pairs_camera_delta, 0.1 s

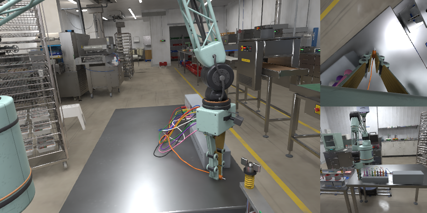R 196 228 795, 6 96 28, -69 24 -68, 12. Base. Camera 473, -6 -96 -27

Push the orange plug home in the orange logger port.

position x=-6 y=-16 z=-2 grip=-12 | base forward=+0 left=+0 turn_left=+0.0
